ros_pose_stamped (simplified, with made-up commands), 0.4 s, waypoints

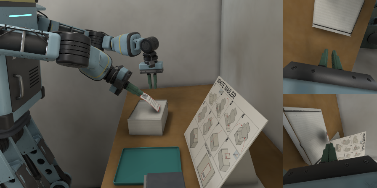R 501 68 153, 80 -18 -57, 56 -12 82, 0. L 564 248 123, 1 1 -100, -98 20 -1, 13. Base. Camera 533 -913 497, -3 94 -33, 100 0 -9
right_pose: {position: {x: 0.5009, y: 0.0677, z: 0.1534}, orientation: {x: 0.692, y: 0.555, z: 0.289, w: 0.360}}
right_gripper: {position: 0.0000}
left_pose: {position: {x: 0.5640, y: 0.2476, z: 0.1228}, orientation: {x: -0.631, y: 0.776, z: 0.000, w: 0.005}}
left_gripper: {position: 0.0134}
base: {forward: 0.0000, left: 0.0000, turn_left: 0.000}

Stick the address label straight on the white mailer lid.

right_pose: {position: {x: 0.4898, y: 0.0698, z: 0.1292}, orientation: {x: 0.691, y: 0.554, z: 0.291, w: 0.362}}
left_pose: {position: {x: 0.5641, y: 0.2478, z: 0.1230}, orientation: {x: -0.631, y: 0.776, z: -0.001, w: 0.005}}
base: {forward: -0.0001, left: 0.0000, turn_left: 0.000}
